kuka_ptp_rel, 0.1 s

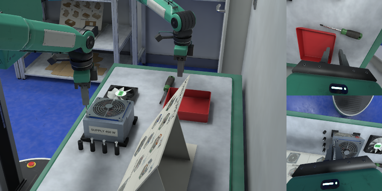R joints 118 45 -126 128 -84 66 -122, 450 -200 169, 1 0 -100, -30 95 -1, 8. L joints 89 25 -98 71 92 -82 47, 715 149 128, 0 0 -100, -1 100 0, 30. Torso joints 680. Base. Camera 860 -1146 795, -19 84 -52, 98 22 0

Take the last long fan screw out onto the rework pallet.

R: PTP_REL {A1 -0.72, A2 0.61, A3 0.26, A4 -0.03, A5 -0.47, A6 0.58, A7 9.82}
R: GRIP(0.0)
L: PTP_REL {A1 0.02, A2 0.05, A3 0.02, A4 0.00, A5 0.03, A6 -0.01, A7 -0.05}
